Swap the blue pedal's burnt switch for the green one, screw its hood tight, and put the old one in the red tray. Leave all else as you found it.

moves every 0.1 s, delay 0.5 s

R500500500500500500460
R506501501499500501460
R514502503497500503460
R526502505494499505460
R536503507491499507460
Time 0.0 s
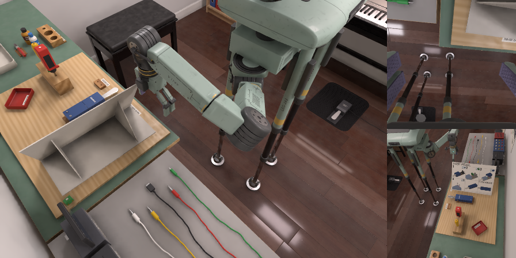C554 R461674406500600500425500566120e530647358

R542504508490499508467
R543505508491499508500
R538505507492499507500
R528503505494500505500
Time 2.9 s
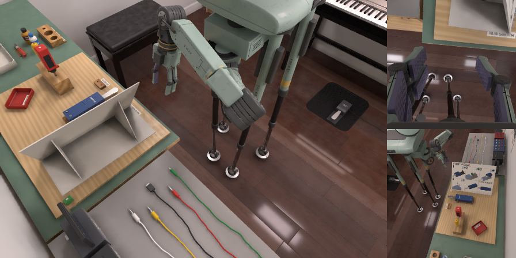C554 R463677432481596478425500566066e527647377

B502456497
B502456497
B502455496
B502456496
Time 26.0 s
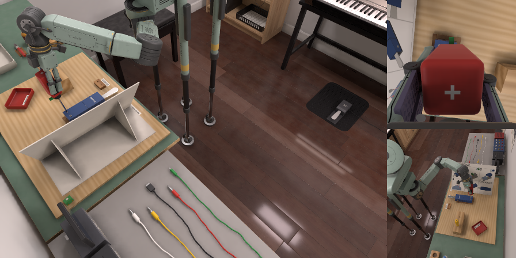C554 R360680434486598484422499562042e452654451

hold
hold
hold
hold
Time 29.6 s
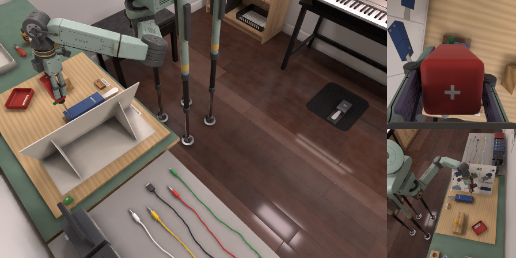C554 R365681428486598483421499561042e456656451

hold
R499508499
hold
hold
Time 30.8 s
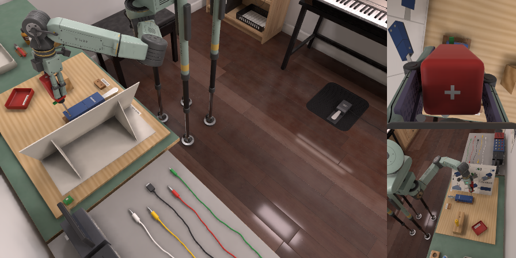C554 R365680428486598483421499561042e456656451

hold
hold
R500507499
hold
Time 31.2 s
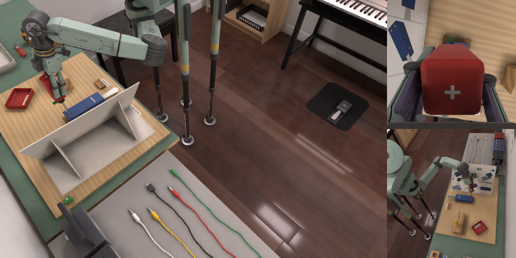C554 R365680428486598483421499561042e456655451

hold
hold
hold
hold
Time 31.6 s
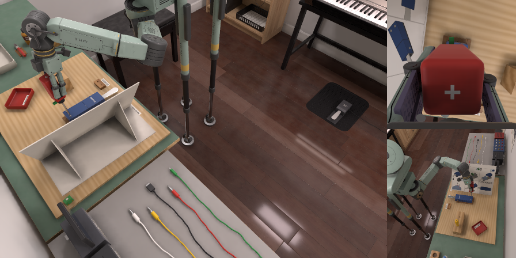C554 R365680428486598483421499561042e456656451

hold
hold
hold
hold
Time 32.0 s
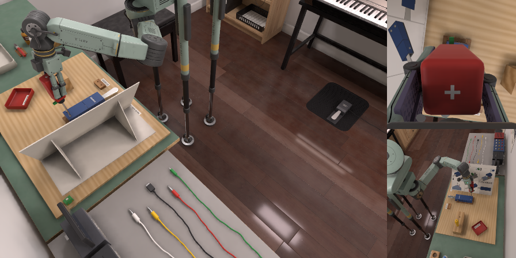C554 R365680428486598483421499561042e456656451

hold
hold
R500503500
R500500500
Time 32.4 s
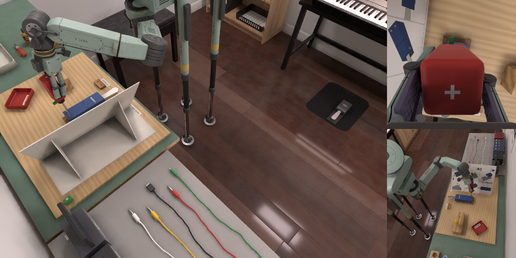C554 R365680428486598483421499561042e456656451

R501499501
R501498502
R501495501
R501491502
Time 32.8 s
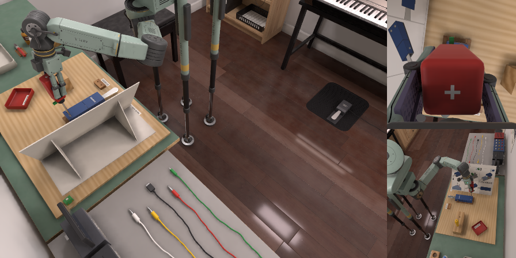C554 R365680428486598483421499561042e456656451

R498491508
R493492515500501500500
R488493527500502500500
R484492538500503500500
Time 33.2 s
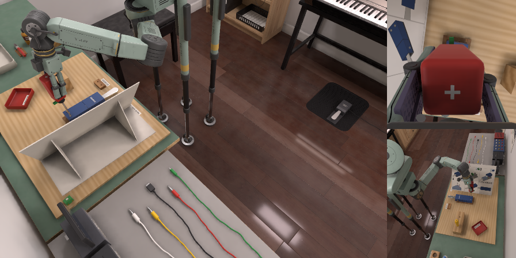C554 R365680428486598483421499561042e456655451

R482492544500503500500
R481492546500503500500
R480492546500503500500
R479492547500503500500
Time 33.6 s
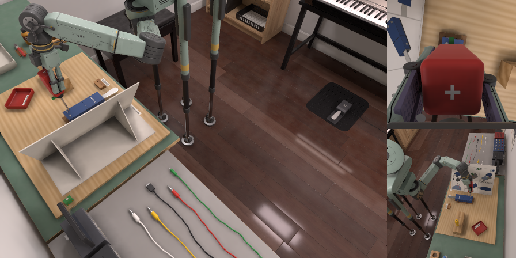C554 R364676433487598484422499562042e455653452

R478493545501503500500
R476494544501504501500
R473497539500504501500
R472499534500504500500
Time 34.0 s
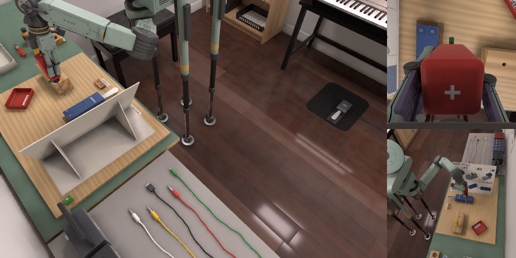C554 R356673452486598484424500566042e449649452

R477502526501503500500
R484503518
R492502508
hold
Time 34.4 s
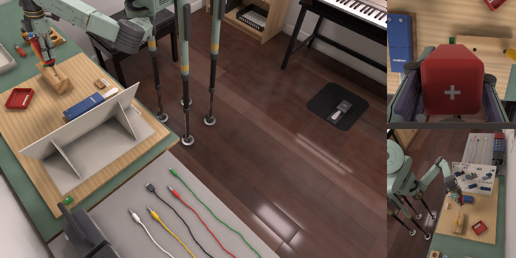C554 R346671472485598485428500569042e437643454

hold
hold
R500505499500501500500
R500512499
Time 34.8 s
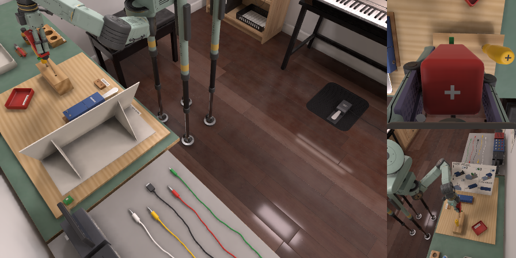C554 R337672482485598486430500572042e425640456

R500519499
R500524500
R501528500
R501527500
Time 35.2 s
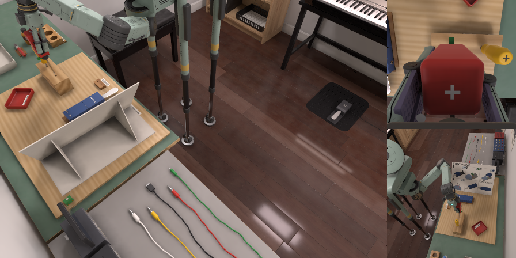C554 R336672482484598486430499572042e425640456

R500521500e503505497
R500516500500500500516e502503498
hold
R500502500
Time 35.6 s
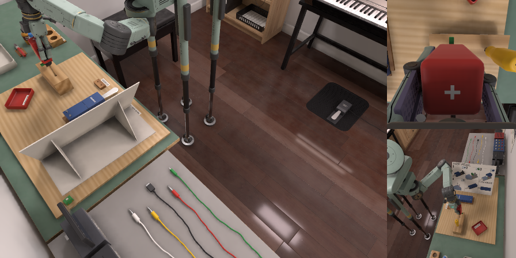C554 R336682482485598486431499572042e425644454

hold
hold
hold
hold
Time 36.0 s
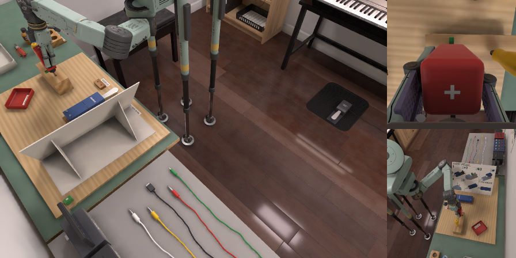C554 R336691482484598486431499572043e426647452

hold
R497499497501500498508
R493498493503500496500
R488497489506500494500
R484497484507500492500
R482497482509500491500
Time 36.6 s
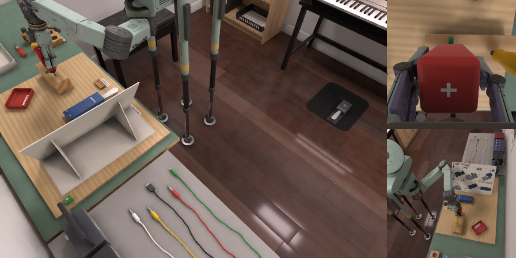C554 R336691482484598486431499572058e427647452

R484498482510500491500
R493503483512500493500
R502508485513501496500
R508511485514501498500
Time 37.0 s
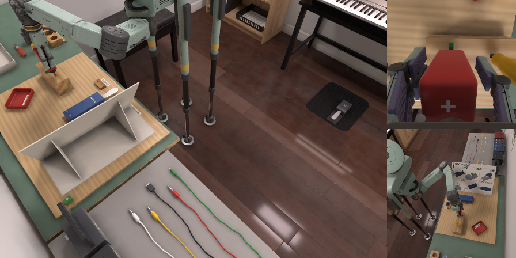C554 R334690479490599491431499572066e422648453

R509512486515501498500e508515493
R509513488514502498500e507507496
R508513490512501498500e505509496
R506514494508500499500e504511496
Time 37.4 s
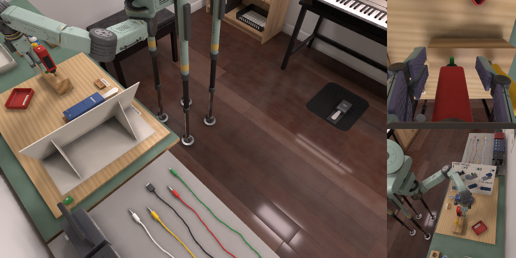C554 R327690472503600507431497572066e412652453

R503516498
R502515501
R503513503
R505508505500500500500
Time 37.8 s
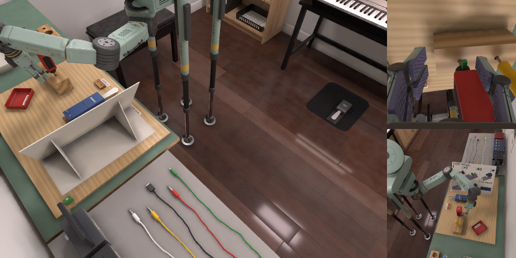C554 R331695466507596529432484571066e415658450

R506503507
R506500507
R506500506
R506500505
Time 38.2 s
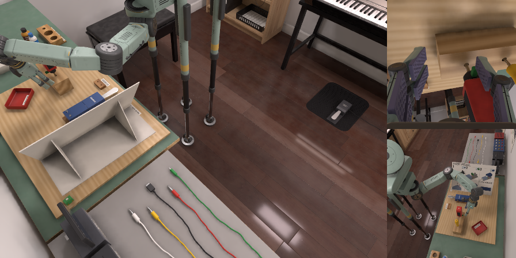C554 R333701464508593535432479570066e416663449

R506500505
R504500504
R501500501
hold
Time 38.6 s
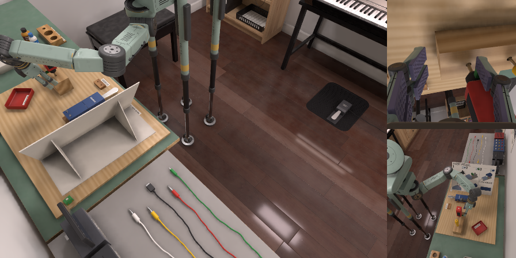C554 R335703467508593535432479570066e419664448

hold
R503498491
R507496480499501500512
R516497473495500501500
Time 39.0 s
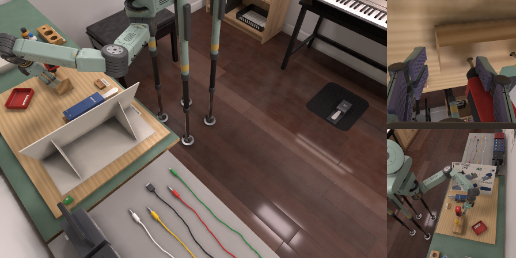C554 R337703469507593535432479570066e422664448

R525500471491500502500
R532501468488499502500
R535501466487499502500e541490502
R537502466487499503500e543491504
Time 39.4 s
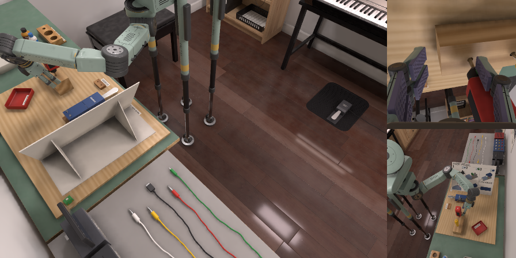C554 R338703467508593535432479570066e422664448

R537502466487500503500
R533503470489500502500
R529506473490499501500
R517513483494499501500
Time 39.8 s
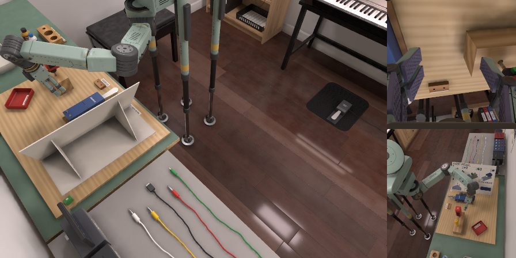C554 R348703454505597524432486572078e433662447

R506519494497500500500
R501514499
R500504500
hold
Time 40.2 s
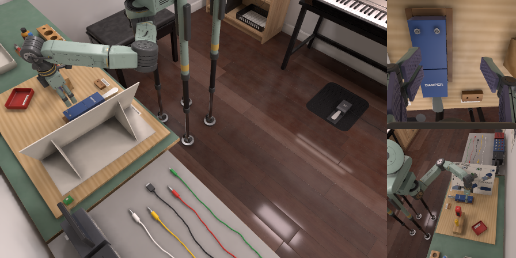C554 R363704440501600506432496573078e451660449

hold
R500508500
R500516500
R500521500501500500500
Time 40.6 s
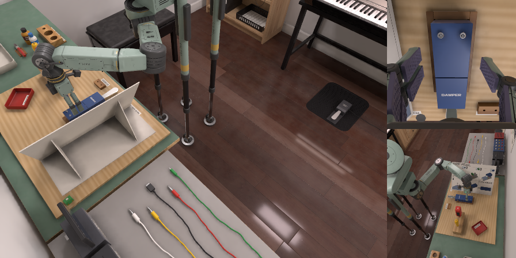C554 R368710435500600500431500573078e456662450

R500521500
R500520500
R500516500
R499509500
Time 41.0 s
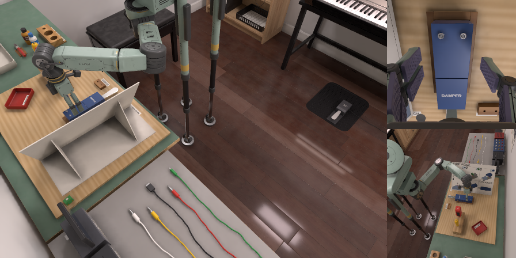C554 R368711435500600499431500573078e456663449

hold
hold
R500500500500500500470
hold
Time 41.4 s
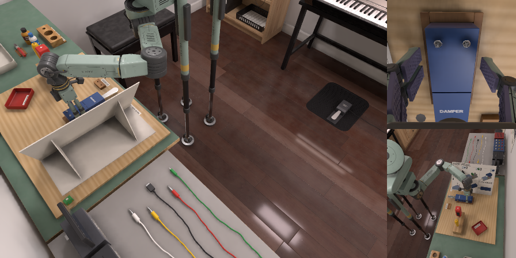C554 R368720435500600500431500573078e457667448

hold
hold
hold
hold
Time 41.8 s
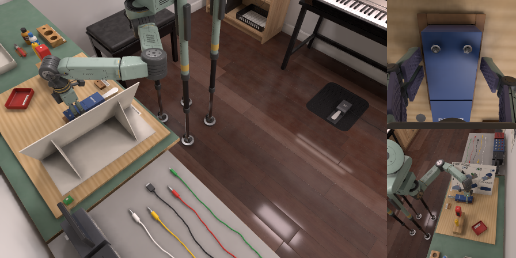C554 R368722435500600500431500573078e457668448

hold
hold
hold
hold
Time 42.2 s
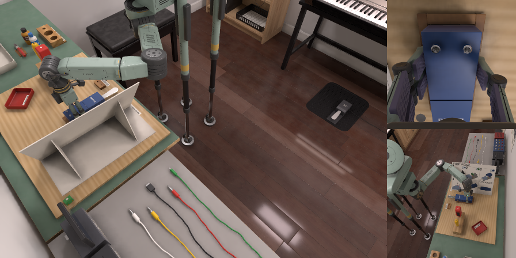C554 R368723435500600500431500573058e457668448

R501496500
R501493500
R500494500
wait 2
R500499500
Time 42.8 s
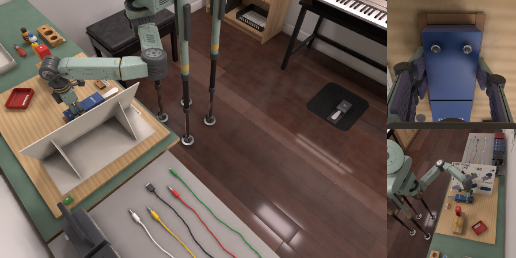C554 R368722436500600500431500573057e457668448

hold
hold
R499491499
R498482499500501500500
R498476500
